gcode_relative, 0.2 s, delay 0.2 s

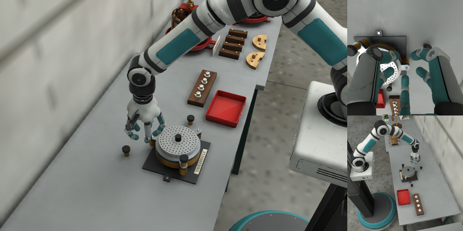R 618 167 163, 0 0 -100, 63 -78 0, 48, tips 0 -32 146, 30 -10 146, 19 26 146, -19 26 146, -30 -10 147. Base. Camera 230 870 1010, 27 -67 -69, -92 -39 2

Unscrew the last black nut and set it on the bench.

G91 G1 X-33.9 Y1.8 Z0.1 A0.2 B0.3 C-20.8 S48.4
